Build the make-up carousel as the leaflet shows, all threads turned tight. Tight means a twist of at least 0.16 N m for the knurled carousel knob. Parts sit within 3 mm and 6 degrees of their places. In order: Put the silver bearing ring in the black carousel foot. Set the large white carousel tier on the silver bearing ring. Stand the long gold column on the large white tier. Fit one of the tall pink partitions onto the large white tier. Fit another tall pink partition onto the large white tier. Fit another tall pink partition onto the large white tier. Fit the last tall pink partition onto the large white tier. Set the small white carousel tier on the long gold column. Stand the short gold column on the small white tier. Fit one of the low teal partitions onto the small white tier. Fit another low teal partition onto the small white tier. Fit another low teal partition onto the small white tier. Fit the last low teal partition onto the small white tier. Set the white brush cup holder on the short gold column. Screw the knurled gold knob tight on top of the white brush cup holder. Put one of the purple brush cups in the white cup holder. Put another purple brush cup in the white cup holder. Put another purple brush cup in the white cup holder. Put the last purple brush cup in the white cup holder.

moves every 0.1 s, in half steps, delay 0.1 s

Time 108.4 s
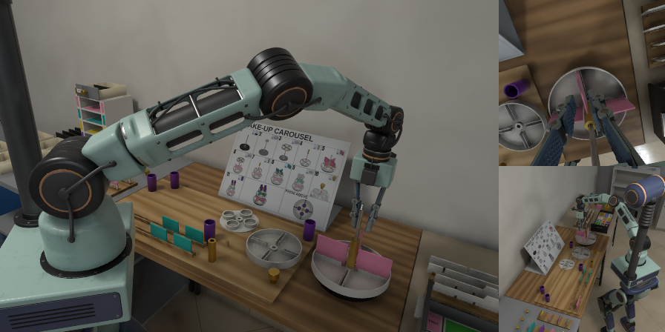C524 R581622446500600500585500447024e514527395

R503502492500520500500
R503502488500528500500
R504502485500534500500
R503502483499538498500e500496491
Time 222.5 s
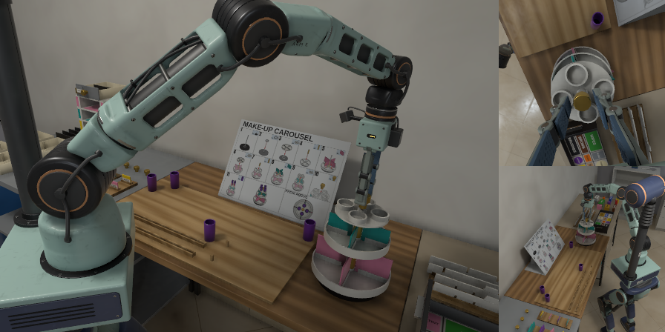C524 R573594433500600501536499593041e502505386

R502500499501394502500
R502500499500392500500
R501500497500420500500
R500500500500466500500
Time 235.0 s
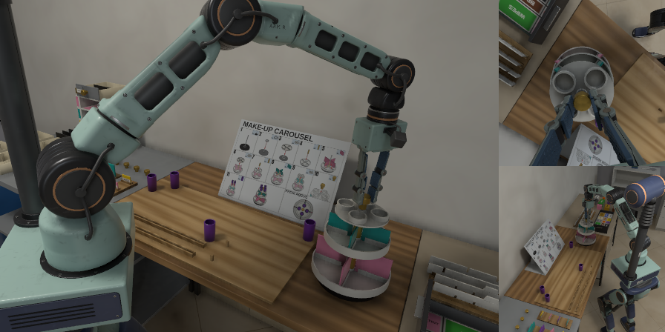C524 R574595433500600501401500483028e492503411

R498498501498610501500
R498498501498610501500
R498496501498608501500
R498496501500608500500
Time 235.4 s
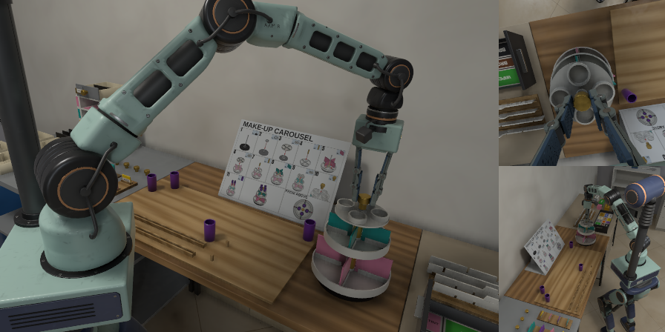C524 R574595433500600501421499561028e490505416

R498496501500608500500
R498496501500578500500
R500496500500536500500
hold
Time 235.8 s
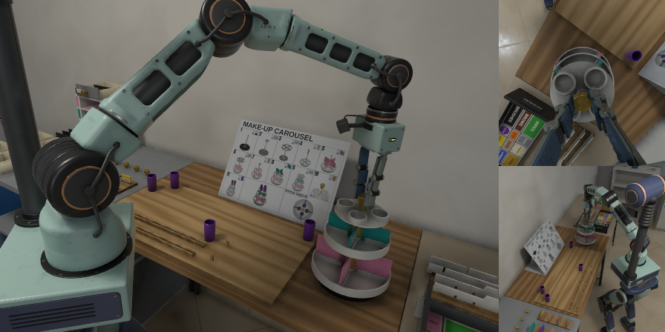C524 R574595433499600501474499597028e489506420

hold
R500496500500500500513
hold
R497500499
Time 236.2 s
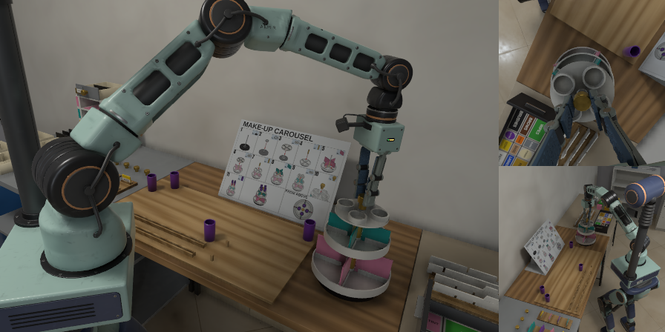C524 R574594433500600501476499597036e489506420

hold
R499502498500490500500
R502500499500450500500
R502500499500412500500
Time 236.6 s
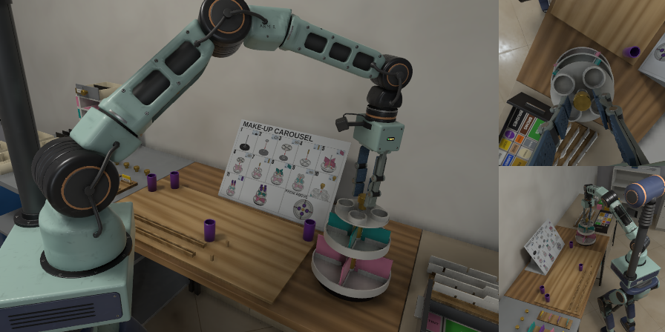C524 R574595433500600501468499595041e489506419

R502500499500396500500
R502500499500394500500
R502500499501392502500
R502500499501394502500
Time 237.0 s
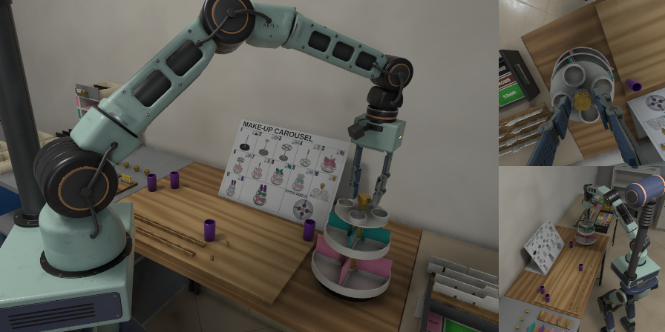C524 R574595433500600501411499545041e491504414

R502500499500394500500
R501500502502394499500
R501500502501394502500
R503500501500394500500
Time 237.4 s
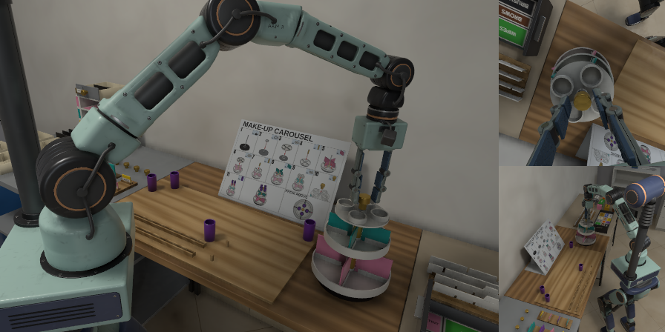C524 R574595433499600501406500467041e493504409

R501502502500394500500
R499500503501394502500
R501500502501394502500
R501500502502394499500
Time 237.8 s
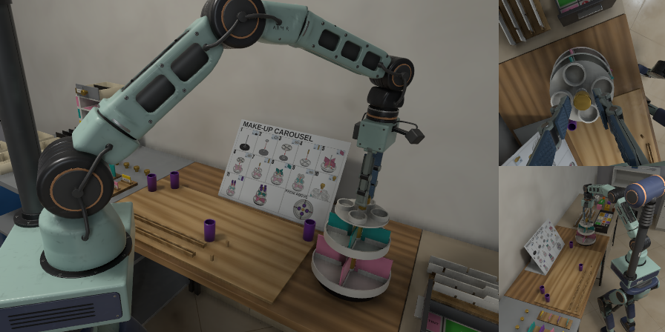C524 R574595433499600500458500409041e495503405

R499500503502392499500
R498500501500394500500
R500502500498396501500
R498500501501394502500
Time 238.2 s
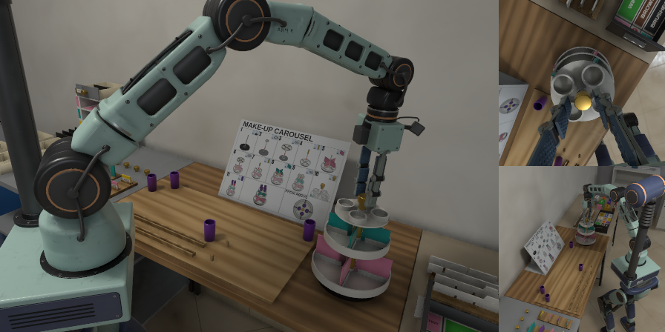C524 R574595434500600501537501407041e496503400

R498500501501392502500
R500500500500392500500
R498500501500394500500
R498500501500396500500
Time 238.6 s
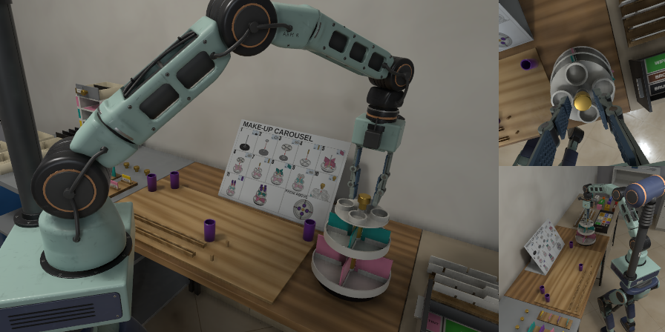C524 R574595434499600501593501463041e498503396

R497500499500394500500
R497502499501392502500
R499500498501396502500
R500500500502394499500
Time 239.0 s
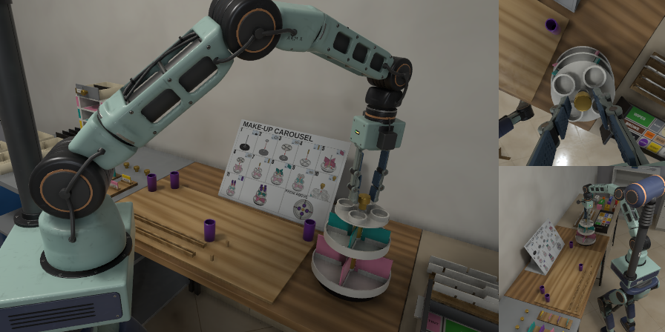C524 R573595434499600500591501541041e500504391

R499500498502394499500
R499500498500394500500
R499502498500394500500
R500500500500392500500
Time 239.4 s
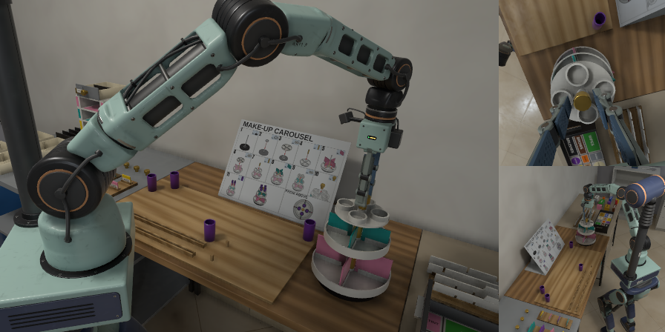C524 R574595433500600501534499594041e502505386

R501500497500394500500
R502500499501404502500
R500502500501442502500
hold
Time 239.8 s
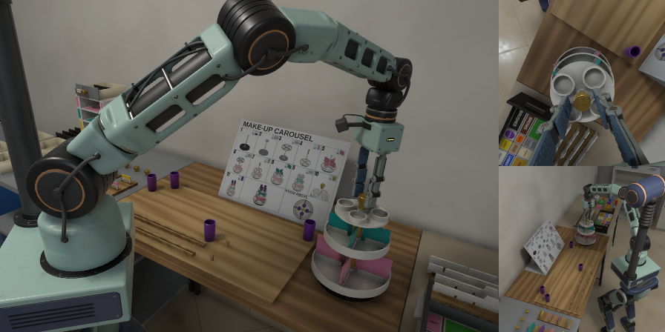C524 R574595433499600501463499593041e504508383

hold
R500500500
R500500500500500500460
hold
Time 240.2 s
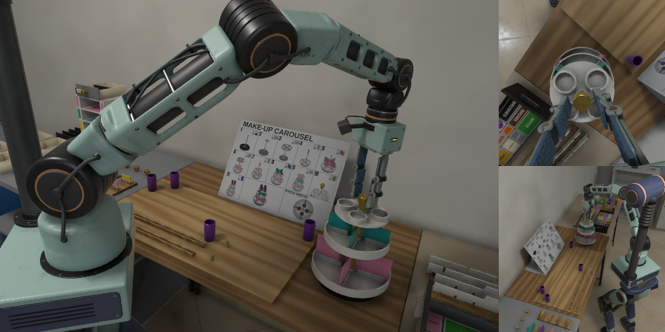C524 R574595433499600501460499592041e504508382

hold
hold
hold
hold
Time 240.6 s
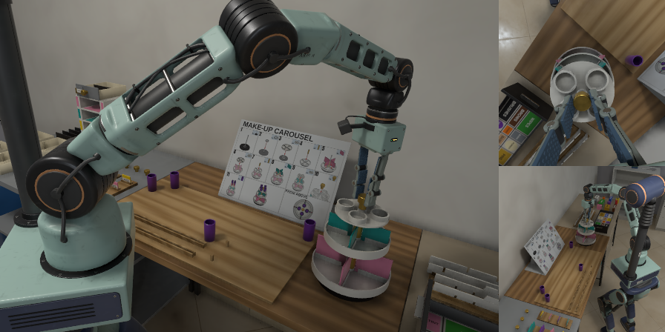C524 R574595433499600501460499592028e504507382

R500500500500510500500
R500500500500550500500
R499500503500590500500
R499500503497604499500
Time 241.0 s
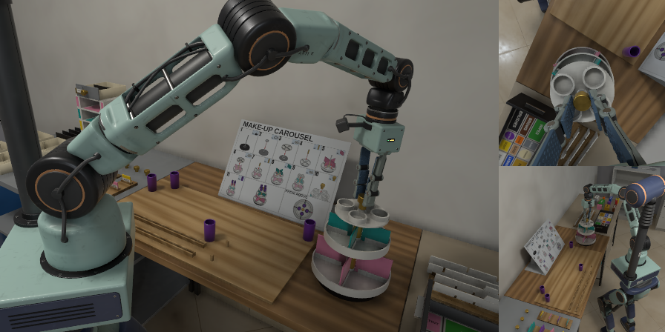C524 R574595433499600501495499600028e503506384

R499500503498606501500
R499500503500610500500
R499500503498610501500
R499500503498610501500
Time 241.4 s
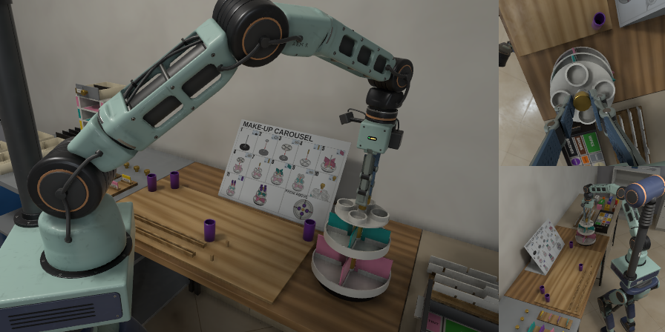C524 R574595433499600501569500572028e500504389

R499500503498608501500
R499500503498608501500
R501500502498608501500
R501500502498608501500
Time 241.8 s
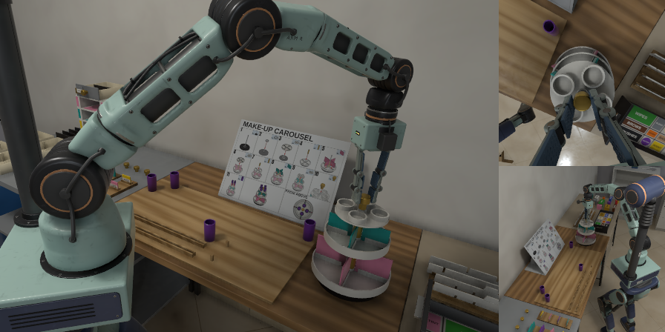C524 R574595433500600501600500499028e498503394

R501500502500608500500
R501500502500608500500
R501500502500608500500
R501500502500608500500
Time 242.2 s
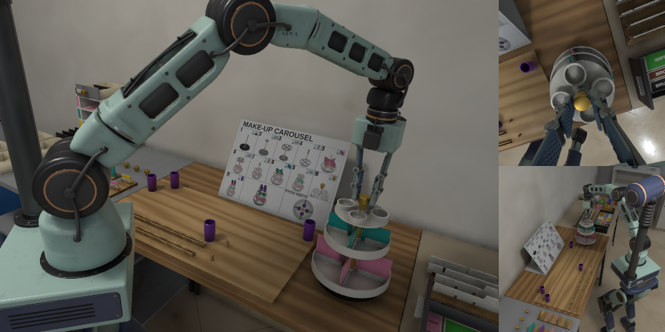C524 R574595433500600501567501426028e497503399

R501502502500608500500
R500502500500608500500
R500502500500608500500
R500502500500608500500
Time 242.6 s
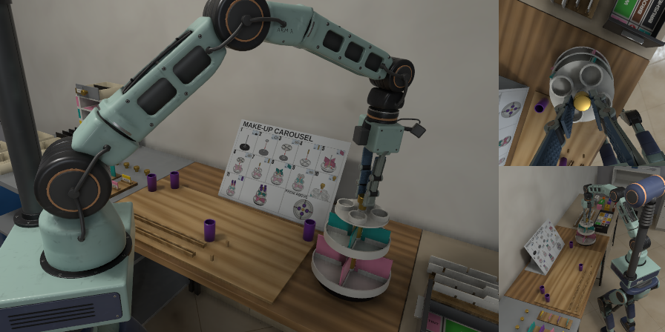C524 R574595433500600501492501400028e495503403

R500502500498608501500
R500502500498608501500
R500502500500606500500
R500502500498608501500
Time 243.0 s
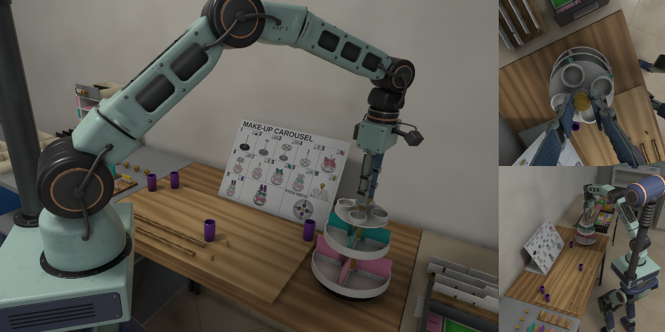C524 R574595433499600501422500437028e493503408

R500502500498610501500
R500502500498610501500
R498502501498608501500
R498502501498608501500
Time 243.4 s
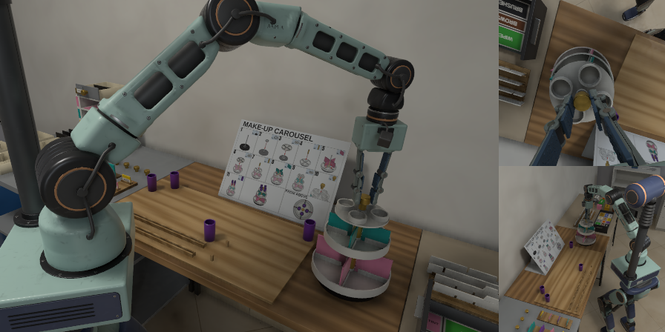C524 R574595433499600501401499515028e491504413

R498502501498604501500
R498502501500586500500
R500502500500564500500
R500502500500544500500
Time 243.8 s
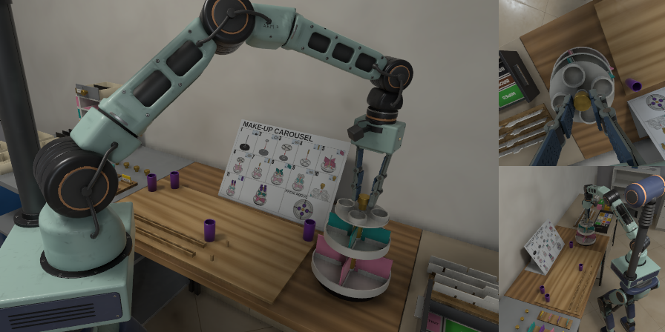C524 R574595433499600501430499571028e490505417

R500502500500530500500
R500502500498524501500
R500502500498520501500
R500502500500520500500
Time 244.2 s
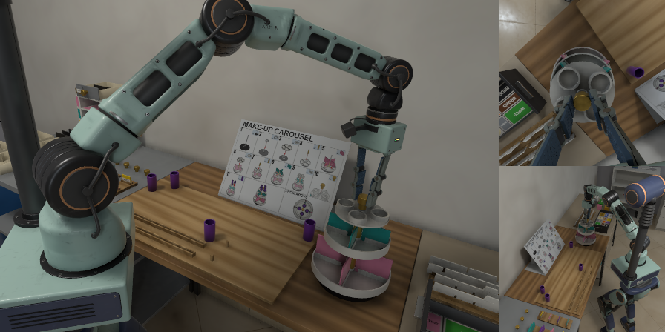C524 R574595433499600501443499582028e490506418

R499502498500522500500
R497502499500522500500
R498502501500522500500
R500502500500524500500
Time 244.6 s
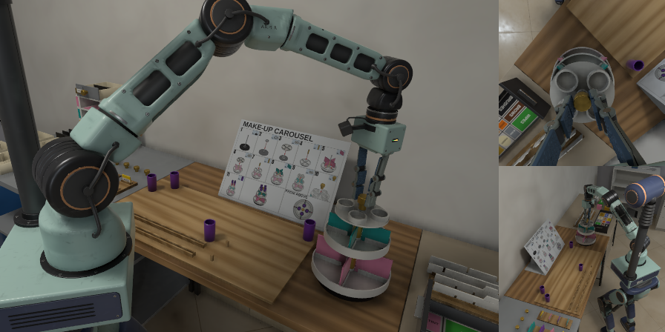C524 R574595433499600501456499590028e489506419

R500502500500524500500
R500502500500524500500
R500502500500522500500
R500502500498514501500
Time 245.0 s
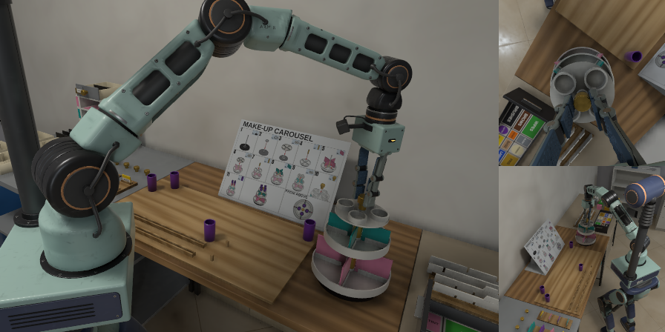C524 R574595433500600501470499595028e489506419

hold
hold
R500502500500502500526
hold
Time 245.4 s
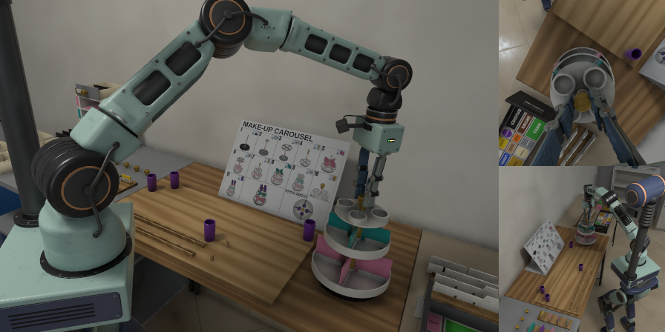C524 R574595433499600501472499596029e489507420

hold
hold
hold
hold
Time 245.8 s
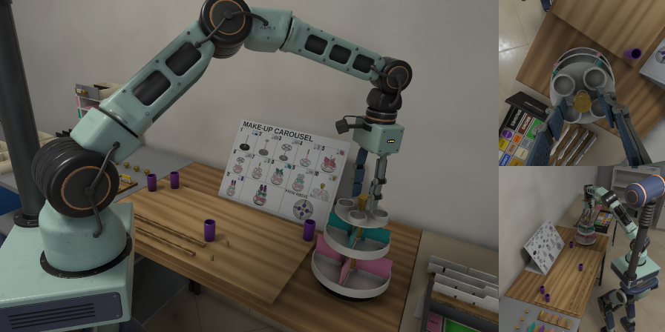C524 R573596433499600501472499596054e489507420

R500494500
R500472500
R500448504500494500500
R496438515500482500500
R492440526500472500500
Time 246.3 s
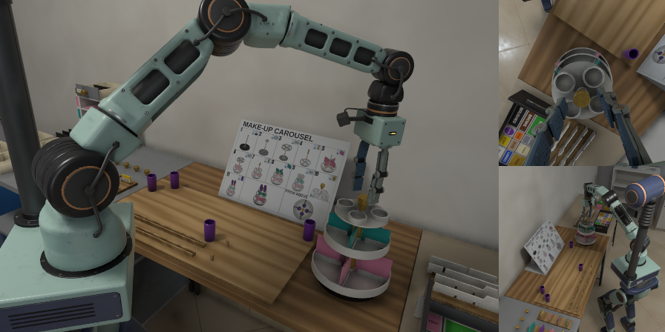C524 R573588434499600501469499595054e488505418

R488456535500466500500
R482480542500464500500
R475508550500464500500
R470528552498466501500
